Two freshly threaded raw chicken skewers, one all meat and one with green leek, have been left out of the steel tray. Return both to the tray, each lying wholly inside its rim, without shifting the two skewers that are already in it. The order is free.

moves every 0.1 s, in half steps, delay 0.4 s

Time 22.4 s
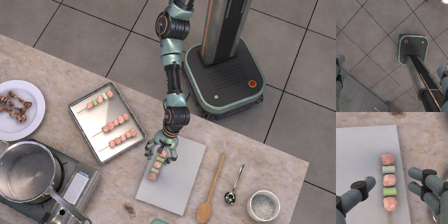C571 R489872337470585456410490541046t500468645i512531646m488531647e503803440 L689770470500600500407500464126t500575645i512426647m488426647e710697546

R500512500499498502500
R498528499
R498546499499498502500
R498554496496498502500
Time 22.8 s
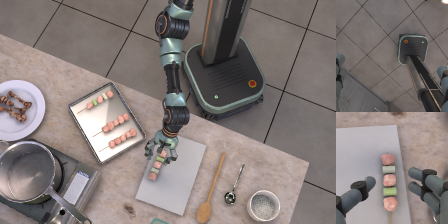C571 R489872337470585456410490542046t500468645i512531646m488531647e502803440 L689770470500600500407500464126t500575645i512426647m488426647e710697546

R498554499
R497544500t500503500i500497500m500497500
R499532502i500498500
R500524503i500498500
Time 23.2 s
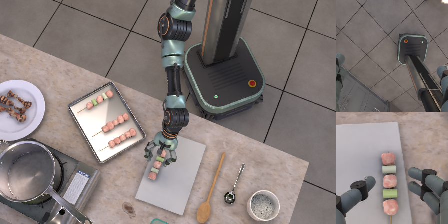C571 R489880336470584455409489540046t500468645i512531646m488531647e507804437 L689770470500600500407500464126t500575645i512426647m488426647e710697546

Rt500504499i500497499m500497499
R500502503t500501500i500499500m500499500
hold
Rt500503501i500497501m500497501
